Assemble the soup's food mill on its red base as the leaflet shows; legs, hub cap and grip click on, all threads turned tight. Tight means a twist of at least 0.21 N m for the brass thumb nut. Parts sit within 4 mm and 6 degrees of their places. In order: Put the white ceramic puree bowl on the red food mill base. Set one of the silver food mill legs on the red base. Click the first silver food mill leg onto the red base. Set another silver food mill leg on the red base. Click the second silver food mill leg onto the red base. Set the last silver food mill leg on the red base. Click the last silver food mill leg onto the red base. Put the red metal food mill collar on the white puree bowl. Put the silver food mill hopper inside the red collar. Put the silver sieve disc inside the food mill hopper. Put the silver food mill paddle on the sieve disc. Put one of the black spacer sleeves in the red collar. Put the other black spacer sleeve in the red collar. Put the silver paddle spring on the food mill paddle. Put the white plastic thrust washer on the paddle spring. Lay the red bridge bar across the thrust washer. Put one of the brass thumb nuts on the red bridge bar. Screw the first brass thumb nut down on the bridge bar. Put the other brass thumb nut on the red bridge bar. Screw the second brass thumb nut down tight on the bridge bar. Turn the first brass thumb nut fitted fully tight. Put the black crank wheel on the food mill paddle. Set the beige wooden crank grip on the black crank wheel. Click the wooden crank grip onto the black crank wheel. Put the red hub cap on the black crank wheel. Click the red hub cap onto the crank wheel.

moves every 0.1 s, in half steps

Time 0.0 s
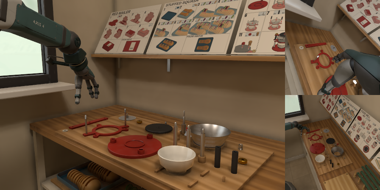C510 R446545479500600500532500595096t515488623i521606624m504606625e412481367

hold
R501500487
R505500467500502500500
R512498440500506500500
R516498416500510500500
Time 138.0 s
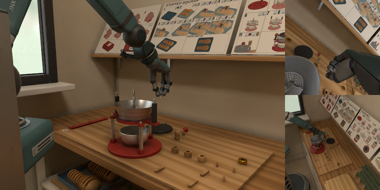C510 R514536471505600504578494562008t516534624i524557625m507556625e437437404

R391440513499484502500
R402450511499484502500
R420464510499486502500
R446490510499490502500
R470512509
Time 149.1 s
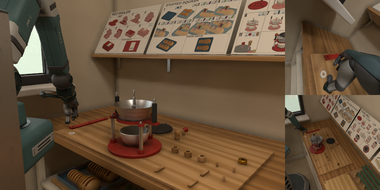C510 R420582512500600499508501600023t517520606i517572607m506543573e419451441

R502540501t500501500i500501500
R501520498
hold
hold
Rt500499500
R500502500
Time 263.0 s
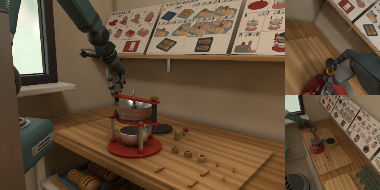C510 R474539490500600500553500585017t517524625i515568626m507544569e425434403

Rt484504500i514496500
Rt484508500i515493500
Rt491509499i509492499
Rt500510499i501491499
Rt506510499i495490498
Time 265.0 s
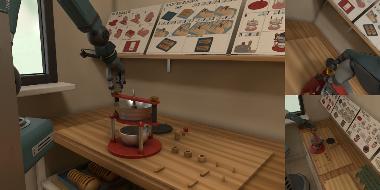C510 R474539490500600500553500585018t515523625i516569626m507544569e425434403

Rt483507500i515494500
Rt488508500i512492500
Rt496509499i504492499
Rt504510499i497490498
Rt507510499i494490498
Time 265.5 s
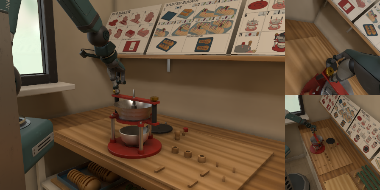C510 R474539490500600500553500585003t500534625i530559625m507544569e425434403

Rt508506500i495493498
Rt508505500
Rt509504499i495494497
Rt510504499i494495498
Rt511505498i493495497
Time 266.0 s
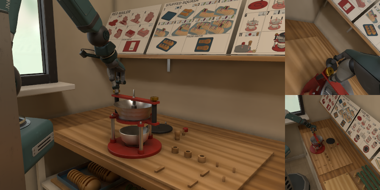C510 R474539490500600500553500585006t503532625i526561626m507544569e425434403

Rt512506498i493494497
Rt512507498i493493498
Rt511508498i494492498
Rt510509498
Rt505499500i498501500
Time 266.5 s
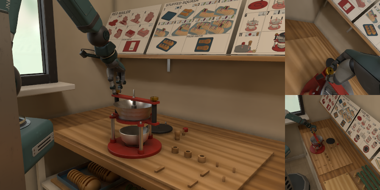C510 R474539490500600500553499585012t514527625i515565626m507544569e425434403

Rt503496500i499504500
Rt502496500i499504500
Rt497497500i503503500
Rt489500500i509500500
Rt484505500i515495500
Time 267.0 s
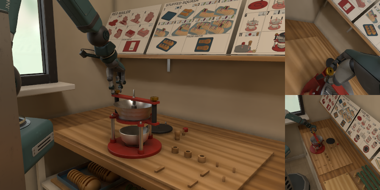C510 R474539490500600500553500585019t512523625i518569626m507544569e425434403

Rt485508499i515492499
Rt492509499i507492499
Rt501510500i499491499
Rt507510499i494490498
Rt509507500
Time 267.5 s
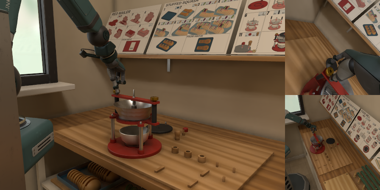C510 R474539490500600500553500585003t500534625i530559625m507544569e425434403

Ri496494498
Rt508504500i495494498
Rt509504499i494495498
Rt510504499i493495498
Rt512505498i493495497
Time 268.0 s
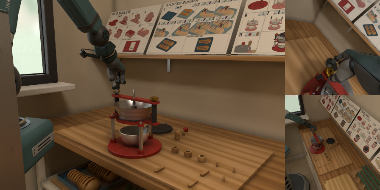C510 R474539490500600500553500585007t504531625i525561626m507544569e425434403

Rt512506498i493494497
Rt511508497i494493497
Rt510509498i496492498
Rt506500500i497501500
R500500500t504498500i499503500
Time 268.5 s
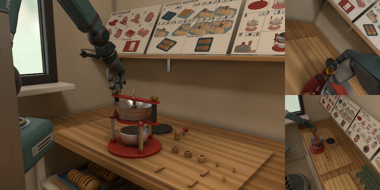C510 R474539490500600500553500585012t515527625i515565626m507544569e425434403

Rt502496500i499505500
Rt499496500i501503500
Rt492498500i507501500
Rt485503500i513497500
Rt483507500i515493500
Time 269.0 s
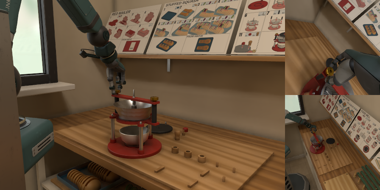C510 R474539490500600500553500585018t509524625i522568626m507544569e425434403

Rt489509500i510492500
Rt498509499i502492499
Rt506511499i496490498
Rt508510499i494490498
Rt508505500i495493498
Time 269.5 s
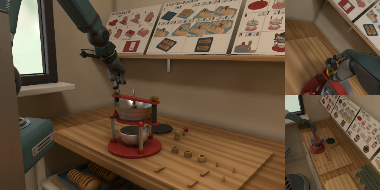C510 R474539490500600500553500585002t500534625i530559626m507544569e425434403

Rt508504500i495494498
Rt509504499i494494497
Rt511505498i494495497
Rt512505498i493494497
Rt512506498i493494497
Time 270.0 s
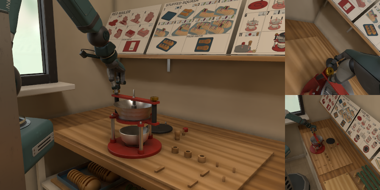C510 R474539490500600500553500585009t505530624i524563626m507544569e425434403

Rt511507498i493493498
Rt510509498
Rt508509498
Rt504499500i498501500
Rt503496500i499504500
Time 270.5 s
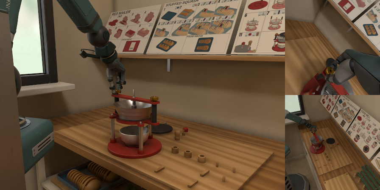C510 R474539490500600500553500585012t515528625i516565626m507544569e425434403

Rt502495500i499504500
Rt495497500i504503500
Rt488501500i511499500
Rt483506500i515495500
Rt485508500i513493500
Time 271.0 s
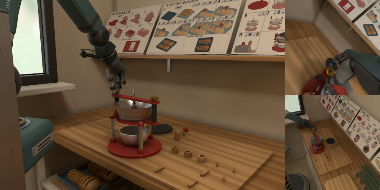C510 R474539490500600500553500585016t505525625i525567626m507544569e425434403

Rt494509499i506492499
Rt503510499i498490498
Rt508511499i494489498
Rt509506500i495493498
Ri495494498
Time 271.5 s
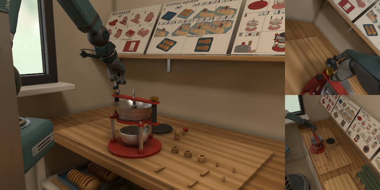C510 R474539490500600500553500585002t501534624i529559626m507544569e425434403

Rt508504500i495495498
Rt509504499i494495498
Rt511504498i494495497
Rt512505498i493494497
Rt512506498i493494497
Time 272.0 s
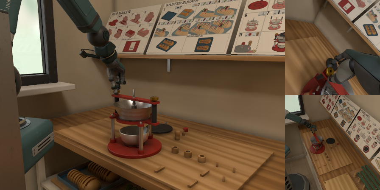C510 R474539490500600500553500585008t505530624i524562626m507544569e425434403

Rt511508498i493493498
Rt509509498i496492498
Rt505500500i497501500
R500500500t503497500i499503500
Rt503496500i500504500
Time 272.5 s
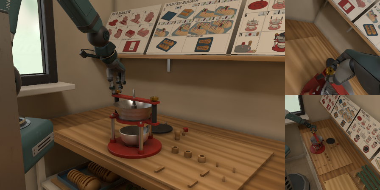C510 R474539490500600500553500585015t515526625i515566626m507544569e425434403

Rt499497500i502503500
Rt491500500i508501500
Rt484504500i514496500
Rt484508500i515493500
Rt491508499i509492499
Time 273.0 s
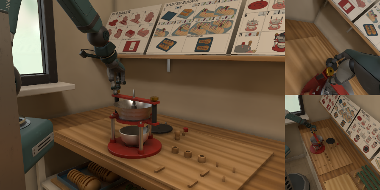C510 R474539490500600500553500585013t502526625i528565626m507544569e425434403

Rt500509499i501491499
Rt506510499i495490498
Rt507509499i494490498
Rt508505500i495494498
hold
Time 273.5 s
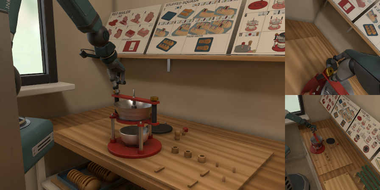C510 R474539490500600500553500585002t501534624i529559626m507544569e425434403

Rt509504500i494495498
Rt510505499i493495498
Rt511505498i492495497
Rt512506497i493494497
Rt511507497i494493497
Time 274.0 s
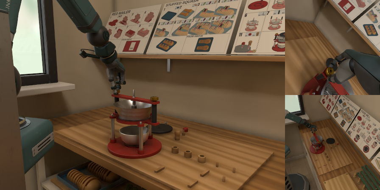C510 R474539490500600500553500585010t509529625i520564626m507544569e425434403

Rt510509498i496492498
hold
Rt503498500i498502500
Rt502495500i499505500
R500500500t500495500
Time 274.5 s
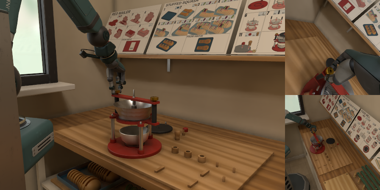C510 R474539490500600500553500585015t516526625i515567626m507544569e425434403

Rt494498500i506502500
Rt487502500i513498500
Rt483507500i515494500
Rt487509500i511492500
Rt496509499i504492499
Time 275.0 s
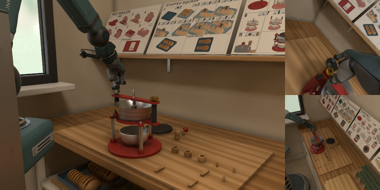C510 R474539490500600500553500585013t501527625i529565626m507544569e425434403

Rt504510499i497491498
Rt508510499i494490498
Rt508505500i495493498
Rt508505500i495493498
Rt509504499i495494497
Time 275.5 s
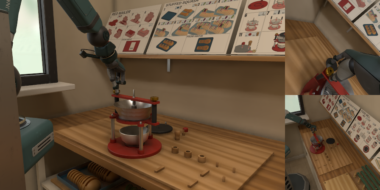C510 R474539490500600500553500585003t501533625i528560626m507544569e425434403

Rt510504499i494494498
Rt511505498i493495497
Rt512506498i493494497
Rt512507498i493493497
Rt511508498i494492498
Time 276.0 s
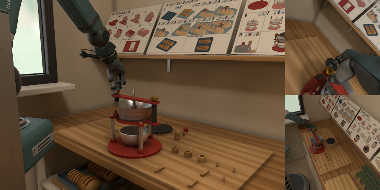C510 R474539490500600500553500585011t509528624i519564626m507544569e425434403

Rt510509498i497491498
Rt505499500i498500500
Rt503496500i500503500
Rt501495500i499504500
Rt497497500i503503500
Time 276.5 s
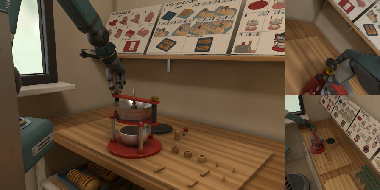C510 R474539490500600500553500585016t517524625i515568626m507544569e425434403

Rt489500500i510500500
Rt484505500i515495500
Rt484508500i514493500
Rt492509499i507492499
Rt501510499i499491498
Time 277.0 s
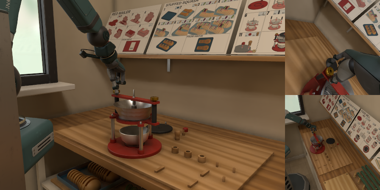C510 R474539490500600500553500585009t498530625i532562626m507544569e425434403

Rt507511499i494490498
Rt509506500
hold
Rt508504500i495494498
Rt509504499i494495497
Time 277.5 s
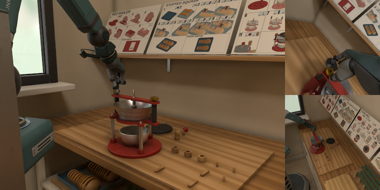C510 R474539490500600500553499585003t502533625i528559626m507544569e425434403

Rt510504498i493495497
Rt511505498i493495497
Rt512506498i493494498
Rt511508498i494492498
Rt510509498
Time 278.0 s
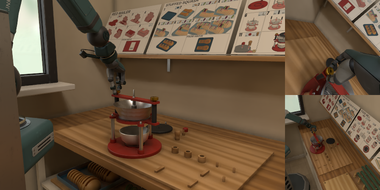C510 R474539490500600500553500585012t511528625i517565626m507544569e425434403

Rt506500500i498500500
Rt504498500i499502500
Rt503496500i499505500
Rt499497499i500503499
Rt492499500i507501500
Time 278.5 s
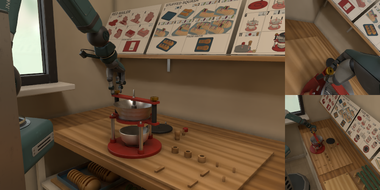C510 R474539490500600500553500585017t517524625i515569626m507544569e425434403

Rt485503500i513497500
Rt483507500i515493500
Rt489508500i510492500
Rt498509499i503492499
Rt505510499i496491498
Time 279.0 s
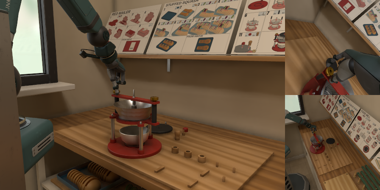C510 R474539490500600500553500585006t498531625i531561626m507544569e425434403

Rt508510499i494490497
Rt508505500i495493498
Rt508504500i495494498
Rt509504500i495494498
Rt510504499i494495498
